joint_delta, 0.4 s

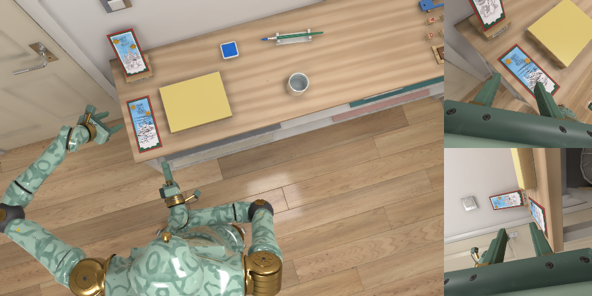R joints 42 10 -95 106 -23 -98 -153, 419 80 75, 96 27 -7, -7 -1 -100, 40. L joints 93 62 -92 101 -107 54 -15, 579 261 148, 46 -40 -79, -65 -76 1, 60. Torso joints 306. Base. Camera 251 -137 1471, 16 0 -99, -2 -100 -1

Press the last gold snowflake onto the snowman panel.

done
